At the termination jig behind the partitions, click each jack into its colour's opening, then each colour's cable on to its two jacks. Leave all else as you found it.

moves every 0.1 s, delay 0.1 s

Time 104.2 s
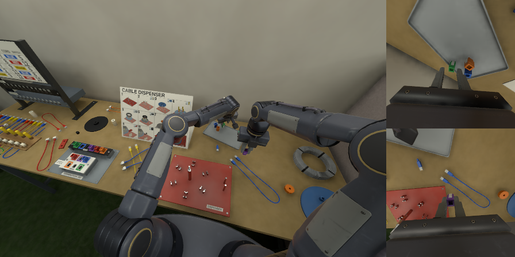C547 R556637339497600497596502471016e570541273 L547661410509591540404519477030e479599339

R498493480497520500500
R499496489498511500500
hold
hold
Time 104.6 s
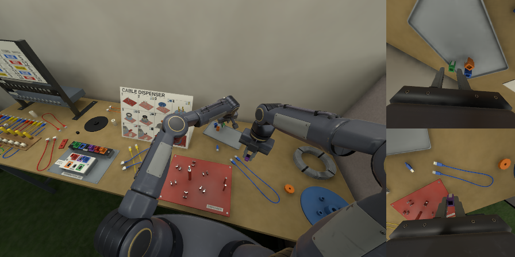C547 R556635330495600493582500443016e570539266 L547661410509591540404519477030e479599339

hold
hold
L498501500
L498503501
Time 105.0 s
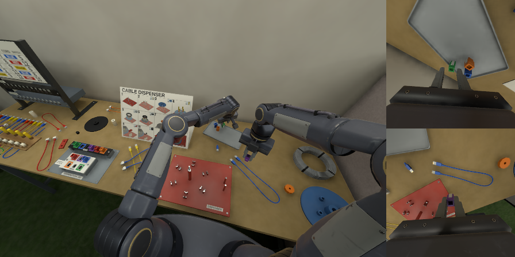C547 R556635330495600492582500443016e570539267 L547661410509591540404519477030e479599339

L498507504500499500500
L498510505
L499513505
L500512505
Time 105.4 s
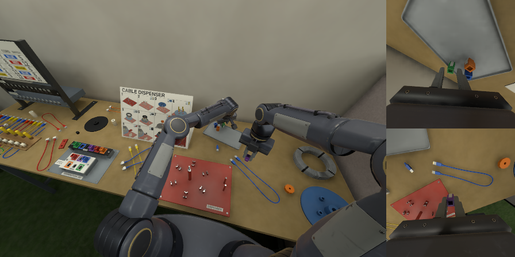C547 R556635330495600493582500443016e570539267 L546665412508591540405519477030e480601339

L501509504
L500505501
hold
hold
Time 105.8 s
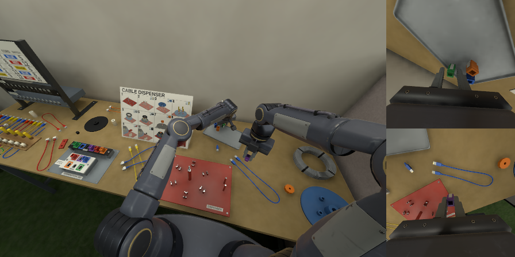C547 R556635330495600492582500443016e570539267 L546668414508591540405519477030e482605339

hold
L499499499500500499470
hold
hold
hold
